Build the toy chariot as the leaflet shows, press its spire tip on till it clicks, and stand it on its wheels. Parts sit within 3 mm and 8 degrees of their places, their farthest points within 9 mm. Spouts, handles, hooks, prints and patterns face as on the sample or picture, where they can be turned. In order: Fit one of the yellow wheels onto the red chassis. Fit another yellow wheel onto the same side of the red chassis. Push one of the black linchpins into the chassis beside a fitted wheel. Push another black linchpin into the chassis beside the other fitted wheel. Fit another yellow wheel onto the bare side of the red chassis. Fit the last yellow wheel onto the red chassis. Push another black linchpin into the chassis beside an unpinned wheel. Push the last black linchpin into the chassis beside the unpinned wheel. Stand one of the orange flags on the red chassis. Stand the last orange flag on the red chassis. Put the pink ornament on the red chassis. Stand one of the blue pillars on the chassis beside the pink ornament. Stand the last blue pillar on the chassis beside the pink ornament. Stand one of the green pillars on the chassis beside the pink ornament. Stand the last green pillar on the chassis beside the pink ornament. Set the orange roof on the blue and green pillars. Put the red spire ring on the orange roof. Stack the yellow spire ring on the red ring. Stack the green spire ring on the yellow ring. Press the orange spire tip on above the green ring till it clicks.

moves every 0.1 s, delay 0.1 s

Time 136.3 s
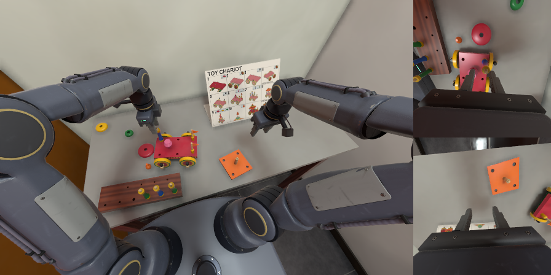C555 R552626343495599513405499470047e573534267 L447625347500600501496499600033e433537276

L506504445500503500500
L507509440500503500500
L508511437499503500500
L507511439499503500500
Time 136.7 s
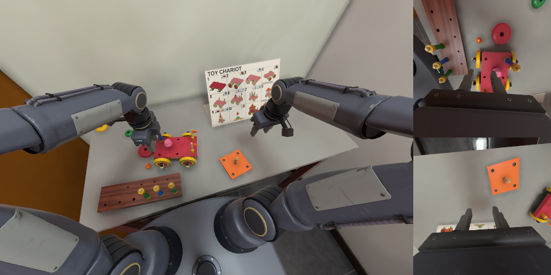C555 R552626343495599513405499470047e573534268 L450626325500600501500499600038e428532258

L507511442499503500500
L506512449500503500500
L505512459500503500500
L503511472
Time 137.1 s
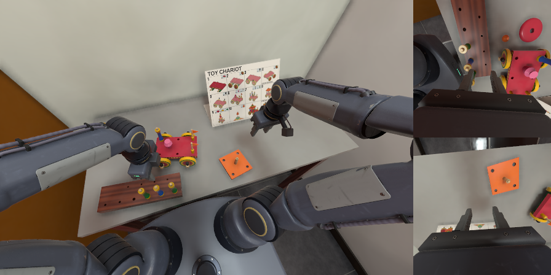C555 R552626344495599513405499470047e573534268 L453631301500600501505499600038e422531242

L502508485
L501504494
hold
L500500499
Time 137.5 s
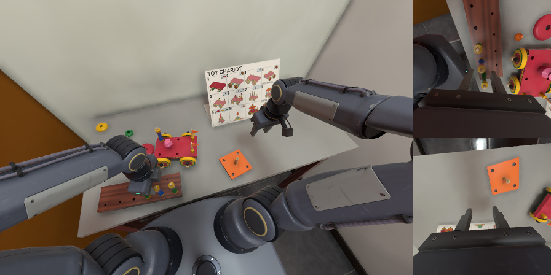C555 R552626344495599513405499470047e573534268 L454635293500600501506499600038e420531238

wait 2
L500503499
L500506499
L500511499499500500500
L500515499
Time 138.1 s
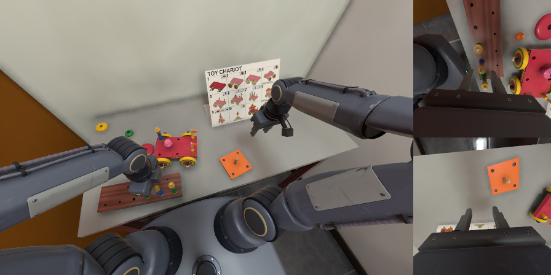C555 R552626344495599513405499470047e573534268 L454636292500600501506499600038e421531239

L500516499
L499514499
L499509499
L500505499
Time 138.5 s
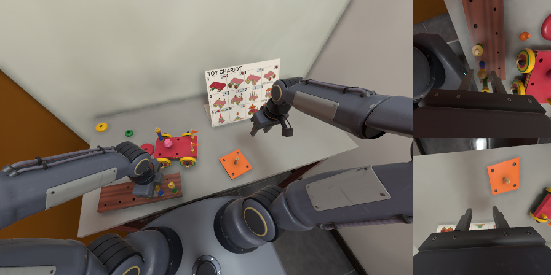C555 R552626343495599513405499470047e573534268 L454642292500600500506500600038e423531244

L500502499
Le504498500
hold
L500499499500501500461
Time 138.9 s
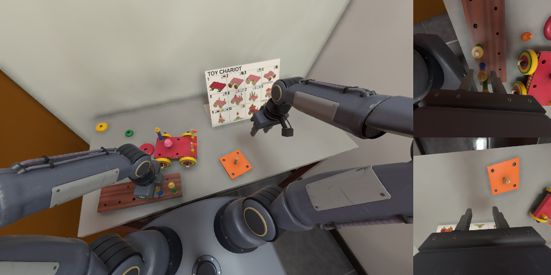C555 R552626344495599513405499470047e573534268 L454644292500600500506500600038e424530246

hold
hold
L500500500
hold
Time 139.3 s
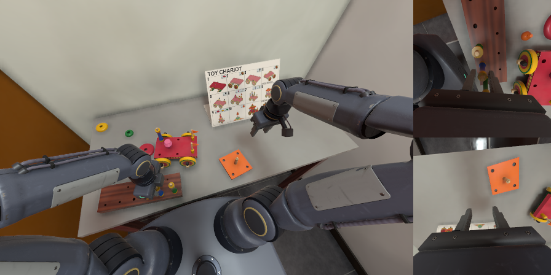C555 R552626343495599513405499470047e573534268 L454644292500600500507500600022e424530246

hold
hold
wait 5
L500497500
L500492500
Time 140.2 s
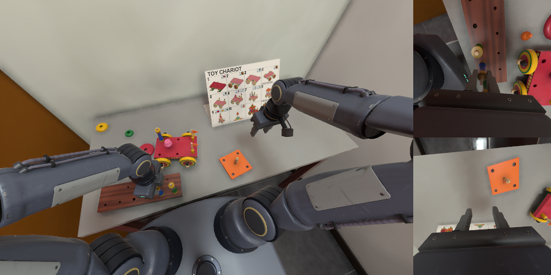C555 R552626344495599513405499470047e573534268 L454644292500600499507501600019e425530246

L500484500
L499477501
L498474507500499500500
L497473517500498500500
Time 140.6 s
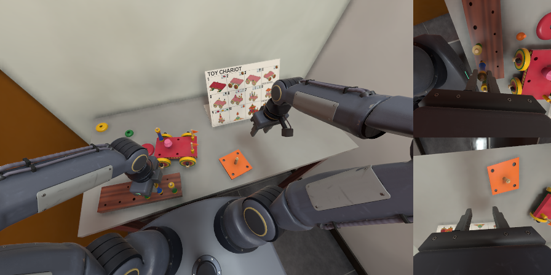C555 R552626344495599513405499470047e573534268 L454636293500600500507500600019e422531241

L495476530500497500500
L493480540500497500500
L492483549500496500500
L491485554500496500500
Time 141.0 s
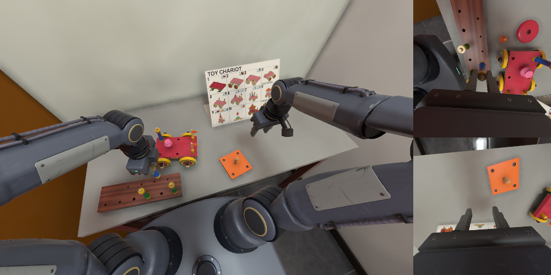C555 R552626344495599513405499470047e573534268 L452626308500600499503501600019e423531244

L492491550500496500500
L493498543501496500500
L494508532501497500500
L496515519
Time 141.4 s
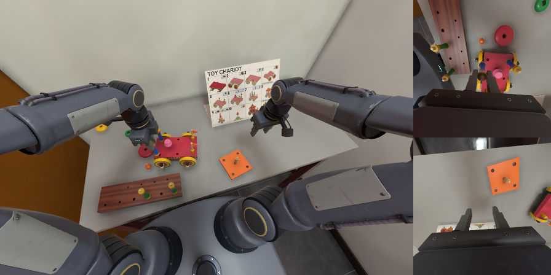C555 R552626343495599513405499470047e573534268 L448624329500600499496501600019e428532259

L498516509501499500500
L500513501
L500508498
hold
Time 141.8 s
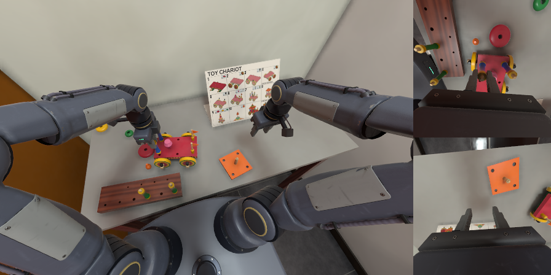C555 R552626343495599513405499470047e573534268 L448630332500600499495501600019e430534266

hold
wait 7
L499500498499500500500
L499502498498500500500
L500504498
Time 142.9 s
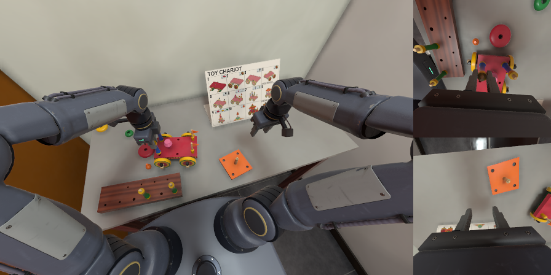C555 R552626343495599513405499470047e573534268 L448631332500600499495501600019e430534267

L500504499
L500504498
L500504498
L500505499
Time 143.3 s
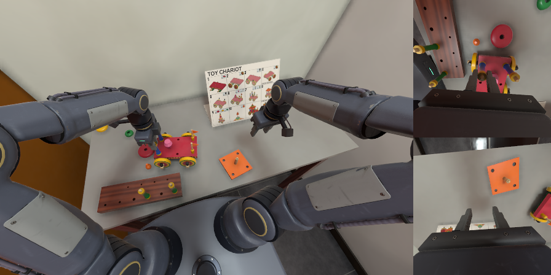C555 R552626343495599513405499470047e573534268 L448633332500600498495502600019e430534268

L499506499
L499507499
L500508499
L500508499
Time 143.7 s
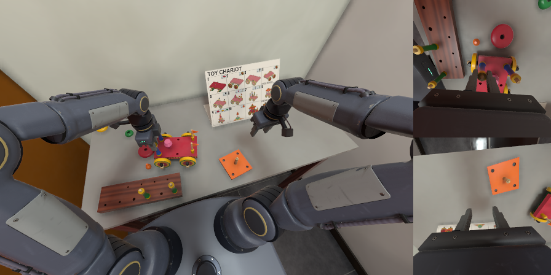C555 R552627344495599513405499470047e573534268 L448634332501600498495502600019e430534269

L500507498
hold
L499506499
L499506499
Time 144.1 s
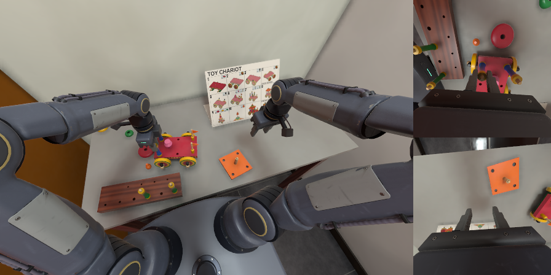C555 R552627344495599513405499470047e573534268 L448635332500600498495502600019e430535270

hold
L499504499500500500514
L500501499
L500499499
hold
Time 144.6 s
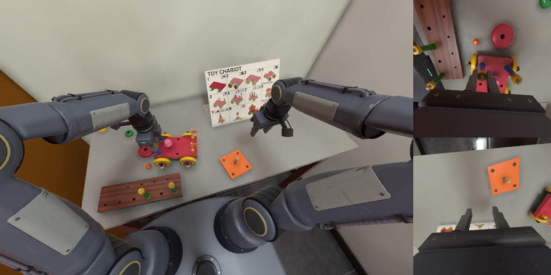C555 R552626343495599513405499470047e573534268 L448635332501600498495502600026e430535269

hold
hold
L500497498
L500493498
L499486497e502497492
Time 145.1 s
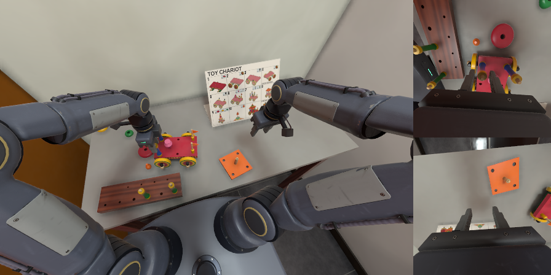C555 R552626343495599513405499470047e573534268 L448634332500600498495502600033e430534269

L499478495
L498476488500501500505
L496480477500502500500
L494490464501503500500
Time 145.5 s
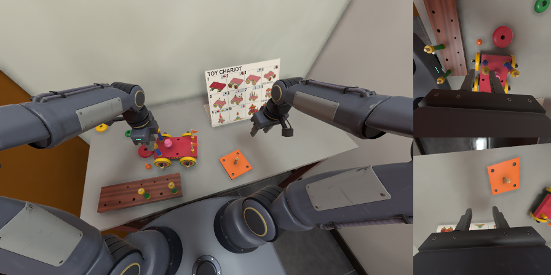C555 R552626343495599513405499470047e573534268 L447626328500600498496502600034e430533263

L492502452501504500500
L491510444501504500500
L491514443500504500500
L492515448500504501500
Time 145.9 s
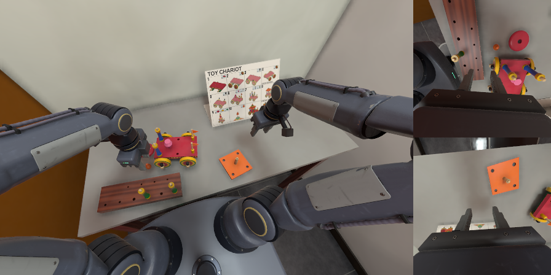C555 R552626344495599513405499470047e573534268 L444627308500600500502500600038e423531245

L493515456500503501500
L495513468500502500500
L497511480500502500500
L498507490
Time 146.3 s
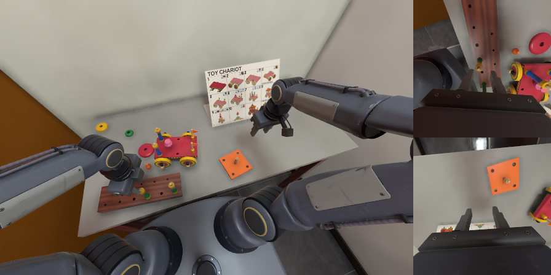C555 R552626344495599513405499470047e573534268 L441633291500600500506500600038e417533231

L499503496
hold
L500500500
L500500500
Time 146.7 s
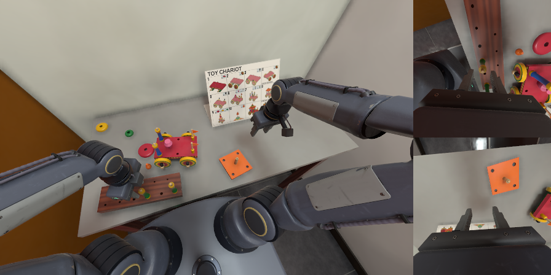C555 R552626344495599513405499470047e573534268 L441635290500600500507500600038e416533229

hold
hold
L500502500
L500506500
L500511500
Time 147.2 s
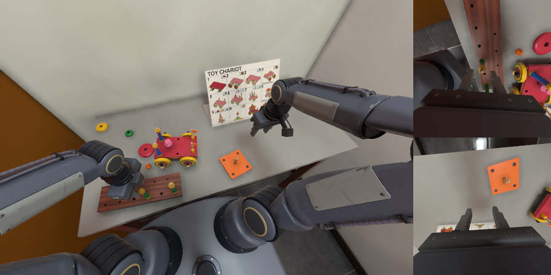C555 R552626344495599513405499470047e573534268 L441636290500600500507500600038e417533230

L500514500
L500515500500500499500
L500514499
L500510499
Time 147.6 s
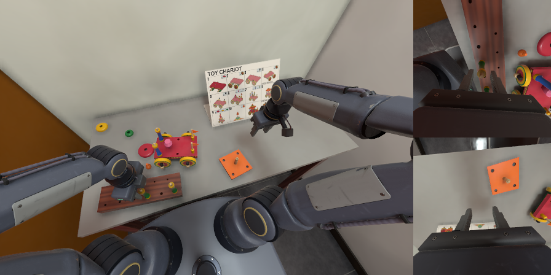C555 R552626344495599513405499470047e573534268 L441642290500600500507500600038e418532235

L500505499
hold
L499500499
L499500500500500500461
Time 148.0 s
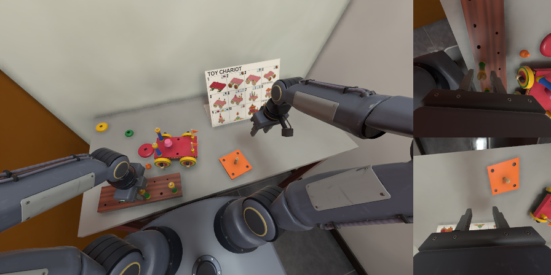C555 R552626344495599513405499470047e573534268 L441644290500600500507500600038e419532237

hold
hold
hold
hold
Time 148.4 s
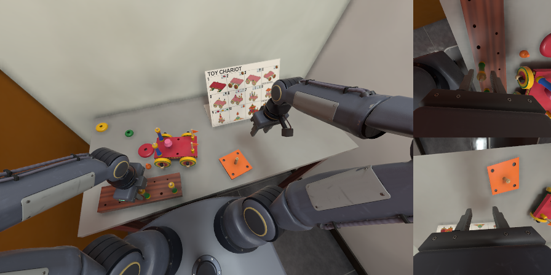C555 R552626344495599513405499470047e573534268 L441644290500600500507500600030e419532238

hold
hold
hold
L500496499
L500490499
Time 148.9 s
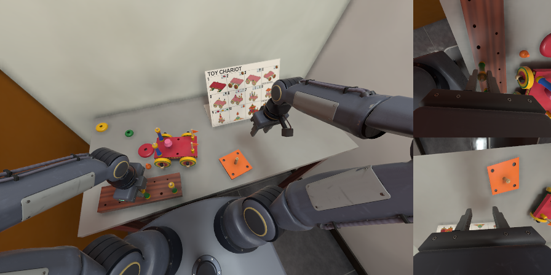C555 R552626344495599513405499470047e573534268 L441644290500600500507500600019e419532238

L501482499
L501476501
L504470508500499500500
L507466516
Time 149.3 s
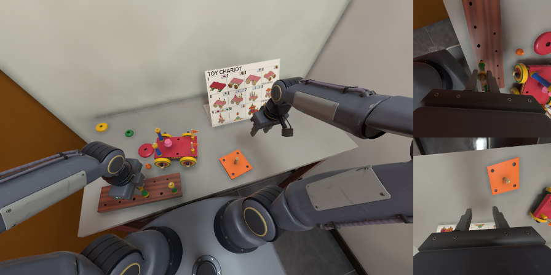C555 R552626344495599513405499470047e573534268 L441635291500600500507500600019e417533232

L511465527500498500500
L514467537500498500500
L518470546500497500500
L521475550500497500500
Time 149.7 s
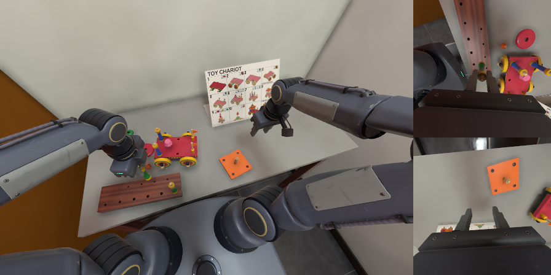C555 R552626344495599513405499470047e573534268 L447621304500600500504500600019e419532235

L522482552500497500500
L522487555e527500548
L522496555501498500500
L522504553501497500500
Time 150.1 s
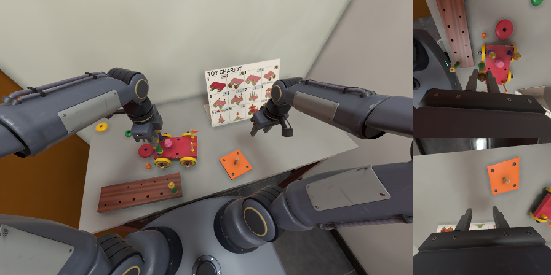C555 R552626343495599513405499470047e573534268 L456614327500600499500501600019e428531255

L520515550501497499500
L517523544501497499500
L512527532
L507528520
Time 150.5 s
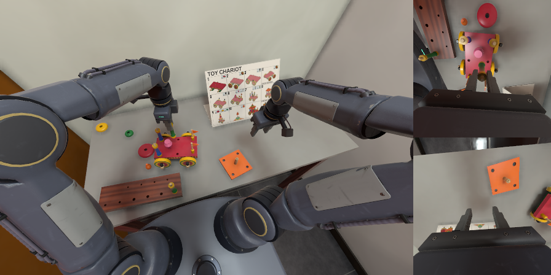C555 R552627343495599513405499470047e573534268 L465621348501600499496501600019e439537276

L503524510
L500517502
L499509499
hold
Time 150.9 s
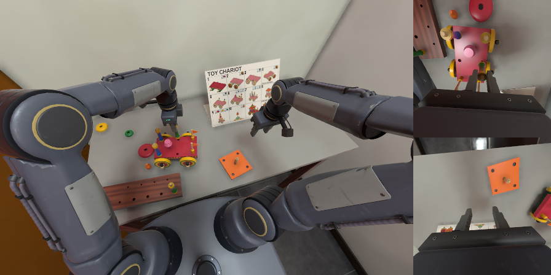C555 R552627343495599513405499470047e573534267 L466630352501600500496501600019e442541284

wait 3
L499500499
L499502499501500500500
L499504499
L500504499
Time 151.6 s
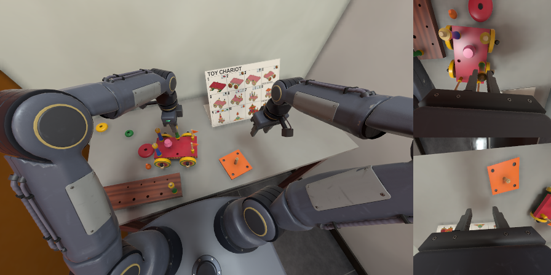C555 R552626343495599513405499470047e573534268 L466631352501600500496500600019e442541284

L500504499
L500504499
L499505499
L499506499
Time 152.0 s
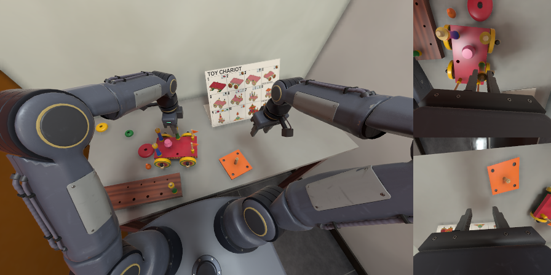C555 R552626343495599513405499470047e573534268 L466633352501600501496499600019e442541285

L499507499
L500508499
L500509499
L499509499
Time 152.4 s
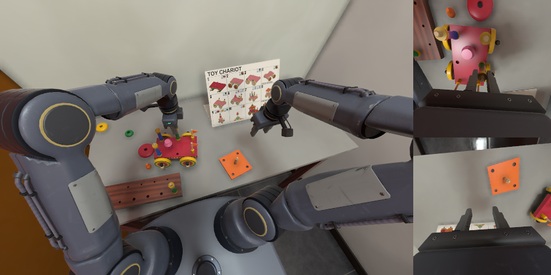C555 R552627344495599513405499470047e573534268 L466634353501600500496500600019e442542286

L499508499
hold
hold
R496503496499501499483 L499503499500500500514
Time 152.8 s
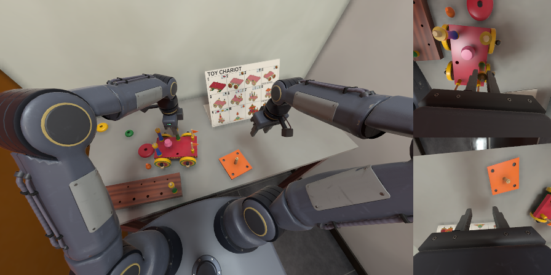C555 R552627344495599513405499470047e573534268 L466635353501600501496499600019e442542286

R491507492498501499500 L499500499
R484513487497502499500 L499499498
R478519481496503499500
R472525476495503498500
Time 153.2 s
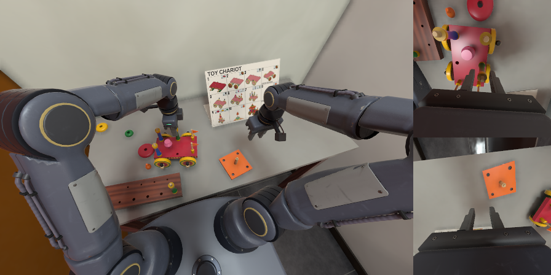C555 R547631339497600509404499472030e572534269 L466635352501600500496500600033e442542286

R470528474495503498500 L500498499
R473527477495503498500 L500495499
R478525481496503499500 L500490499
R486518488498502500500 L500482496
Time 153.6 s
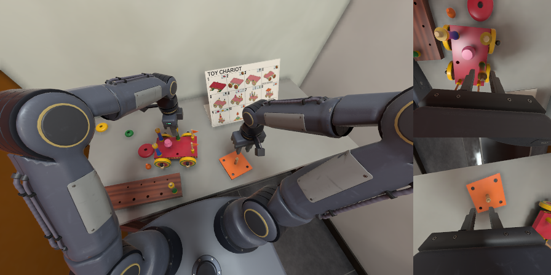C555 R537642331500600502403501476030e568533278 L466634352501600501496500600033e442542285

R493511493499501500500 L500476491500500500505
R497505496 L500477481500501500500
L500483469
L501493455500502501500e493484465
